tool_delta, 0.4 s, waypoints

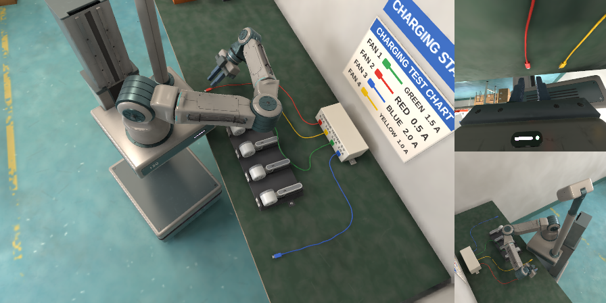R -10 933 774, -62 73 -30, 41 -3 -91, 24. Base. Camera 991, 5 90 43, 100 -6 0

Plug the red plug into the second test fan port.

R522497534500504496500 B500500500
